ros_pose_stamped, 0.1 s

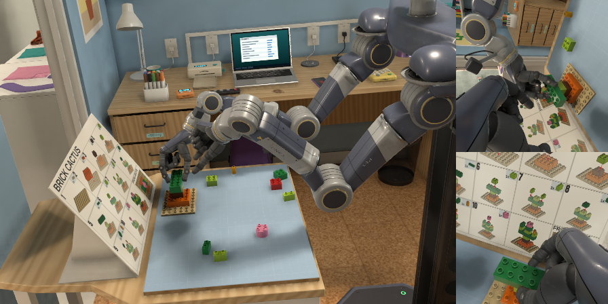R 688 -9 926, -1 48 -88, 100 1 0, 19, tips 15 22 124, 15 68 125, 7 45 63, -10 43 56, -22 42 51. L 612 112 1034, 66 1 -75, 0 100 1, 36, tips 15 -11 124, 15 -82 126, 6 -43 74, -10 -40 66, -22 -39 60. Base. Camera 518 1197 1606, 1 -89 -45, -100 3 -8
right_pose: {position: {x: 0.6884, y: -0.0092, z: 0.9258}, orientation: {x: -0.683, y: -0.687, z: -0.174, w: 0.178}}
right_gripper: {position: 0.0193}
right_thumb: {thumb_x: 0.0154, thumb_y: 0.0220, thumb_z: 0.1245}
right_index: {index_x: 0.0147, index_y: 0.0678, index_z: 0.1253}
right_middle: {middle_x: 0.0066, middle_y: 0.0447, middle_z: 0.0626}
right_ring: {ring_x: -0.0099, ring_y: 0.0428, ring_z: 0.0557}
right_little: {little_x: -0.0223, little_y: 0.0416, little_z: 0.0505}
left_pose: {position: {x: 0.6121, y: 0.1117, z: 1.0337}, orientation: {x: 0.000, y: 0.935, z: 0.003, w: 0.355}}
left_gripper: {position: 0.0363}
left_thumb: {thumb_x: 0.0151, thumb_y: -0.0112, thumb_z: 0.1239}
left_index: {index_x: 0.0151, index_y: -0.0817, index_z: 0.1255}
left_middle: {middle_x: 0.0061, middle_y: -0.0433, middle_z: 0.0741}
left_ring: {ring_x: -0.0099, ring_y: -0.0404, ring_z: 0.0661}
left_little: {little_x: -0.0216, little_y: -0.0387, little_z: 0.0597}
base: {forward: 0.0000, left: 0.0000, turn_left: 0.000}

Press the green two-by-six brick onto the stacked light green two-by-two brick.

right_pose: {position: {x: 0.6862, y: -0.0166, z: 0.9464}, orientation: {x: -0.683, y: -0.687, z: -0.176, w: 0.177}}
right_gripper: {position: 0.0290}
right_thumb: {thumb_x: 0.0154, thumb_y: 0.0134, thumb_z: 0.1244}
right_index: {index_x: 0.0148, index_y: 0.0783, index_z: 0.1253}
right_middle: {middle_x: 0.0066, middle_y: 0.0437, middle_z: 0.0676}
right_ring: {ring_x: -0.0099, ring_y: 0.0408, ring_z: 0.0582}
right_little: {little_x: -0.0218, little_y: 0.0402, little_z: 0.0535}
left_pose: {position: {x: 0.6116, y: 0.1066, z: 1.0309}, orientation: {x: 0.000, y: 0.935, z: 0.003, w: 0.355}}
left_thumb: {thumb_x: 0.0150, thumb_y: -0.0113, thumb_z: 0.1240}
left_index: {index_x: 0.0151, index_y: -0.0819, index_z: 0.1255}
left_middle: {middle_x: 0.0067, middle_y: -0.0431, middle_z: 0.0741}
left_ring: {ring_x: -0.0099, ring_y: -0.0405, ring_z: 0.0662}
left_little: {little_x: -0.0214, little_y: -0.0386, little_z: 0.0597}
base: {forward: 0.0001, left: 0.0000, turn_left: 0.000}
